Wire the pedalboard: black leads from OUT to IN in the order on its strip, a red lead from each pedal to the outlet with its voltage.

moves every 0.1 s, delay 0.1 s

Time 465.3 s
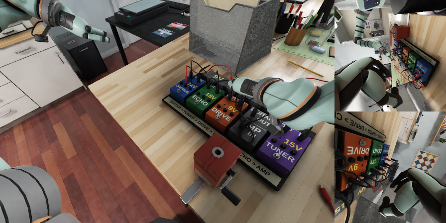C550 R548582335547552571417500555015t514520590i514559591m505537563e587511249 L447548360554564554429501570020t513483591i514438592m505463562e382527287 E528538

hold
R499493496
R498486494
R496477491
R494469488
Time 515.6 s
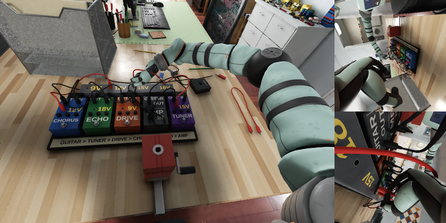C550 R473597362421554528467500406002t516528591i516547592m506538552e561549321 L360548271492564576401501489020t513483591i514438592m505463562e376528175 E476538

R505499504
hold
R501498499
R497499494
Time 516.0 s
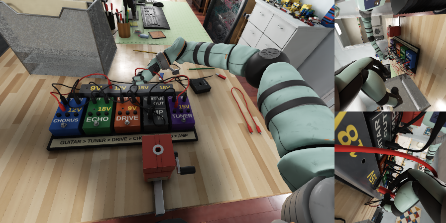C550 R474597363421554528467500406002t516528591i516547592m506538552e561549321 L360548271492564576401501489020t513483591i514438592m505463562e376528174 E476538

R493499491
R495499494
hold
hold
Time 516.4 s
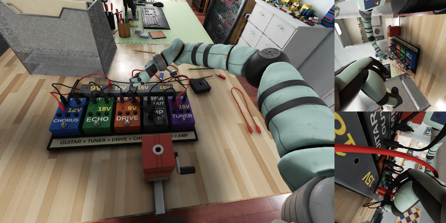C550 R472597361421554528467500406002t516528591i516547592m506538552e561549321 L360548271492564576401501489020t513483591i514438592m505463562e376528175 E476538

hold
R502499498
R502500497
R502501498
R501501499
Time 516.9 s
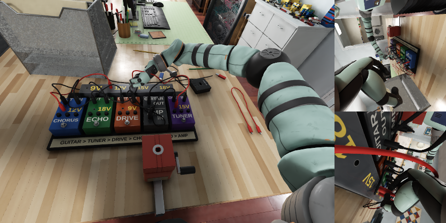C550 R472598360421554528467500406002t516528591i516547592m506538552e561549321 L360548271492564576401501489020t513483591i514438592m505463562e376528175 E476538

R501501499
R501502499
R501502499
R501502499
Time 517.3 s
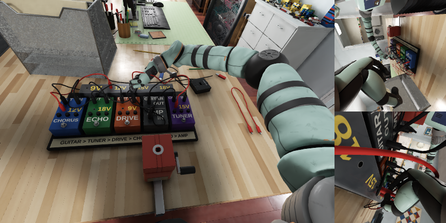C550 R472599360421554528467500406002t515528591i516547592m506538552e561550321 L360548271492564576401501489020t513483591i514438592m505463562e376528175 E476538

R501502499t502506497i501494497
Rt502507497i501493497
Rt502508496i501492496
Rt502509496
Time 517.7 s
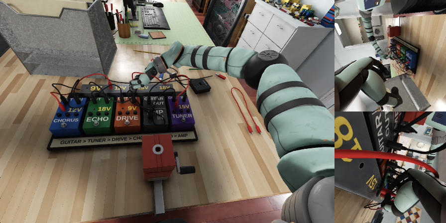C550 R472599360421554528467500406002t515528590i516547591m506538552e561550321 L360548271492564576401501489020t513483591i514438592m505463562e376528175 E476538

Rt503511495i502490495
R500500499
R499500499
hold
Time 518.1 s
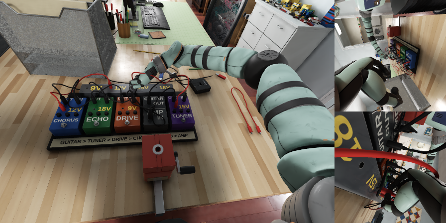C550 R472599360421554528467500406002t515528590i516547591m506538552e560550321 L360548271492564576401501489020t513483591i514438592m505463562e376528175 E476538

hold
R503501499
R505501500
R504501500
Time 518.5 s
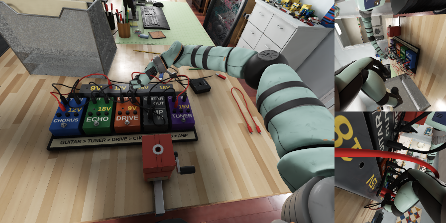C550 R472599361421554528467500406002t515528590i515547592m506538552e561550321 L360548271492564576401501489020t513483591i514438592m505463562e376528175 E476538

R502501500
R501501499
R500501498
R500501499
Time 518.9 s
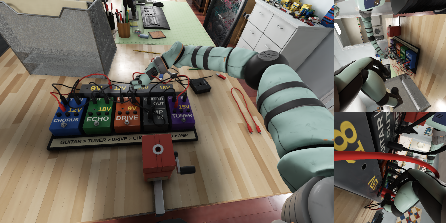C550 R472600360421554528467500406002t515528590i515547592m506538552e561551321 L360548271492564576401501489020t513483591i514438592m505463562e376528175 E476538

hold
hold
R501501499t503514493i503488492m500500501
R502503499t504521487i505481486
R503504500t505525482i506478481
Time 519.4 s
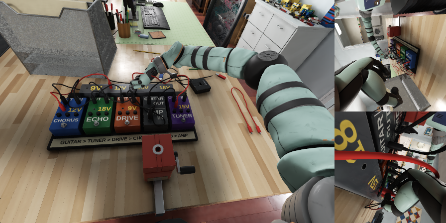C550 R472600361421554528467500406002t515528590i515547592m506538553e561551321 L360548271492564576401501489020t513483591i514438592m505463562e376528175 E476538

R503506501
R503507502t505526482i506477481
R503507502i506477480
R503507502m500500499
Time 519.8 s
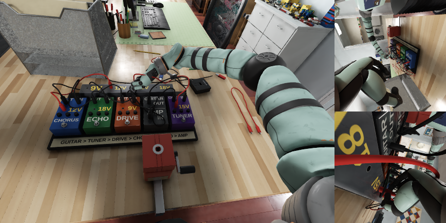C550 R473601361421554528467500406001t516529590i515547592m506538553e561552322 L360548271492564576401501489020t513483591i514438592m505463562e376528175 E476538

R503507501
R502507501t504525481i506476479
R501508501
hold
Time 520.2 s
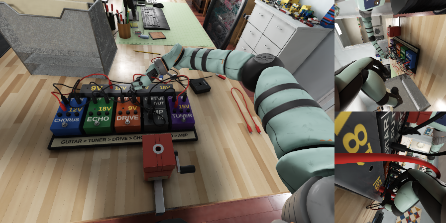C550 R473602362420554528467500406001t515530590i515548592m506538552e560553322 L360548272492564576401501489020t513483591i514438592m505463562e376528176 E476538

hold
hold
R501504500
R501502499
R501499499
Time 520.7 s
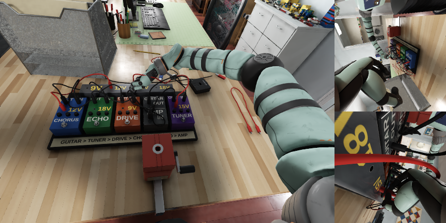C550 R473602361421554528467500406001t514530590i515548592m506538552e560552322 L360548271492564576401501489020t513483591i514438592m505463562e376528176 E476538

R501497499
R501496499
R501495499
Rt503523483i506477481
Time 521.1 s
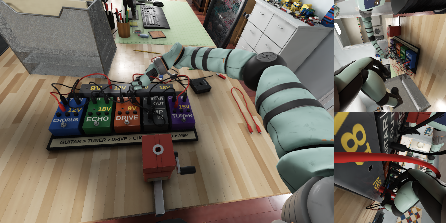C550 R473601361421554528467500406001t515530590i515548592m506538552e561551321 L360548271492564576401501489020t513483591i514438592m505463562e376528175 E476538

Rt503525481i506476479
R502497499
hold
Ri506476478
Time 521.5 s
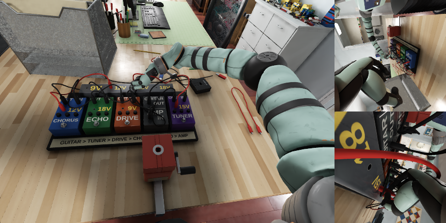C550 R473601361421554528467500406000t516530591i515548593m506538552e561551321 L361548271492564576401501489020t513483591i514438592m505463562e376528174 E476538

hold
Rt502519487i505481486
Rt500506497i501493497
Rt500499500i500501500
Rt500498500
Ri500502500
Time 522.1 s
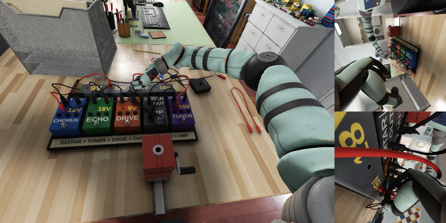C550 R473601361421554528467500406003t516528591i515549593m506538552e561551321 L361548271492564576401501489020t513483591i514438592m505463562e376528174 E476538

Rt500498499i500502499
Rt499494500i499507499m500499502
Rt499493500i499507499m500499506
Rt499496500m500499507
